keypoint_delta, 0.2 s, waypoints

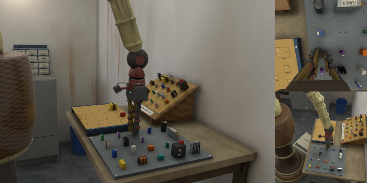R 3 379 966, 0 100 0, 42 0 -91, 16. Camera 412, 1 23 97, 100 -4 0

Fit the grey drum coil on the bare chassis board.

R500475500502500494497500506
